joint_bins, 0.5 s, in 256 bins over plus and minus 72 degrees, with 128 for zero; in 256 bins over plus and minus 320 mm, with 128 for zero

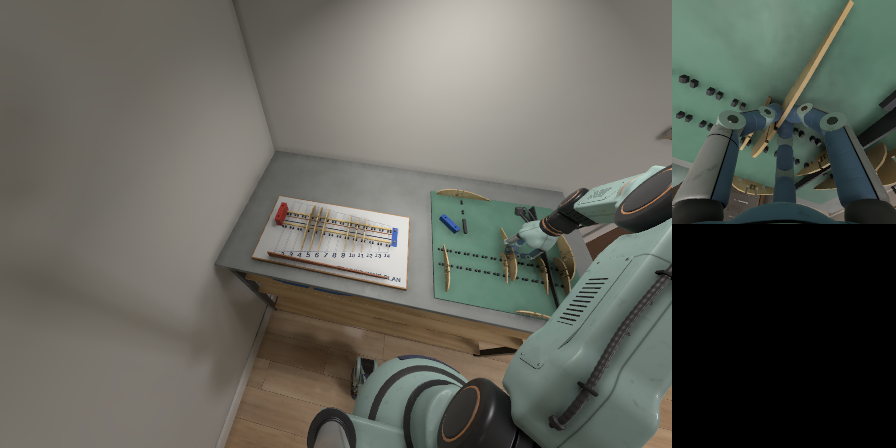R joints 32 53 81 7 44 54, 496 -301 39, 0 5 -100, -1 -100 -5, 1, tips 0 -10 146, 6 5 145, -6 5 145. Torso joints 319. Base. Camera 37 224 737, 53 11 -84, 20 -98 0

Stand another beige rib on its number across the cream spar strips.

128 122 130 127 132 127 2 128 128 128 128 128 128 128 128 128 128 128 128 128
